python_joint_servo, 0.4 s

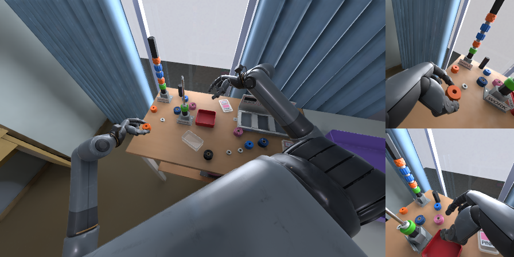R joints -14 51 17 125 68 -63 51, 505 -349 153, 14 67 -73, 93 -33 -13, 21, tips 17 21 124, 26 72 125, 6 44 74, -13 40 66. L joints 3 14 -10 106 -135 58 -146, 524 11 74, -1 -78 -63, -99 -7 10, 19, tips 16 -21 124, 26 -69 125, 6 -44 67, -13 -40 59. Torso joints 596. Base. Head -27 56. Camera 113 -33 579, 50 -26 -83, -46 -89 0
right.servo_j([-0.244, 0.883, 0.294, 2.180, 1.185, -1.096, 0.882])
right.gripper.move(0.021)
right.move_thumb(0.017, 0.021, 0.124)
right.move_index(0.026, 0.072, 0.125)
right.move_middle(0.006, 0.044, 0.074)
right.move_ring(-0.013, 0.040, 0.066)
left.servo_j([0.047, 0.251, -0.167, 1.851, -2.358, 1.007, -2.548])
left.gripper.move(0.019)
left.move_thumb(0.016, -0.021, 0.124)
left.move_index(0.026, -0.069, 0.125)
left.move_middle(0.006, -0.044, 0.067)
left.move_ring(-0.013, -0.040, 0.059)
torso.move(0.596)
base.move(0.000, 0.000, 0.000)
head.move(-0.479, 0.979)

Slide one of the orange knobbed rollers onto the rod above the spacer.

right.move_index(0.026, 0.071, 0.125)
left.servo_j([0.327, 0.250, -0.161, 1.789, -2.249, 1.233, -2.538])
left.gripper.move(0.005)
left.move_thumb(0.018, -0.032, 0.122)
left.move_index(0.025, -0.058, 0.123)
left.move_middle(0.006, -0.044, 0.064)
left.move_ring(-0.013, -0.041, 0.058)
head.move(-0.476, 0.978)
